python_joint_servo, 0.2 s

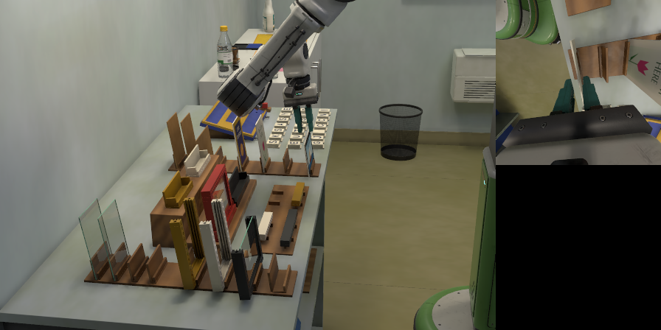R joints -8 41 96 107 -50 -97 -11, 463 -324 138, -15 0 -99, 99 5 -15, 20. Torso joints 558. Base. Camera 188 1586 778, 21 -91 -37, -98 -22 -3
arm.servo_j([-0.146, 0.720, 1.670, 1.861, -0.876, -1.701, -0.189])
arm.gripper.move(0.020)
torso.move(0.558)
base.move(0.000, 0.000, 0.000)

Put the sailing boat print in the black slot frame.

arm.servo_j([-0.155, 0.701, 1.696, 1.830, -0.847, -1.663, -0.170])
